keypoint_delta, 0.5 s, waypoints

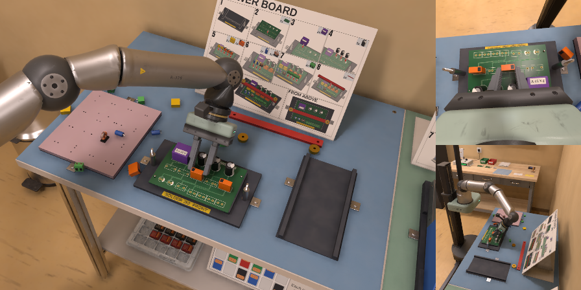R -3 727 552, -23 79 -57, -93 0 37, 28. Base. Camera 760, 4 76 65, 100 -6 0

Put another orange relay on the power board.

R500503500514500494486500506
